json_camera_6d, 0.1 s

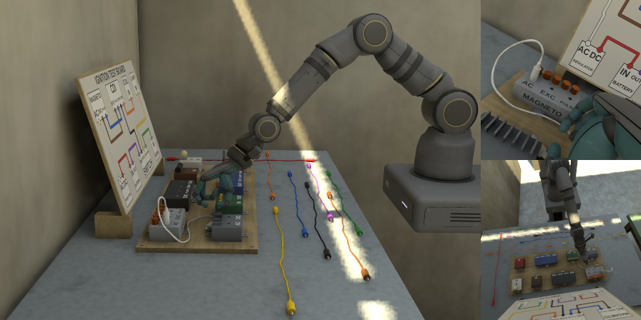R -62 108 1215, -5 100 -6, -99 -4 12, 8, tips 15 25 91, 15 55 92, 5 37 62. Base. Camera 470, 1 -97 -26
{"arm": {"position": [-0.062, 0.108, 1.215], "rotation": [-0.121, -0.069, -0.990, -0.991, -0.042, 0.124], "gripper": 0.008, "thumb": [0.015, 0.025, 0.091], "index": [0.015, 0.055, 0.092], "middle": [0.005, 0.037, 0.062]}, "base": [0.000, 0.000, 0.000]}

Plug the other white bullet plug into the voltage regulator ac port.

{"arm": {"position": [-0.062, 0.128, 1.220], "rotation": [-0.055, -0.107, -0.993, -0.998, -0.020, 0.058], "gripper": 0.008, "thumb": [0.015, 0.024, 0.091], "index": [0.015, 0.055, 0.092], "middle": [0.005, 0.037, 0.062]}, "base": [0.000, 0.000, 0.000]}
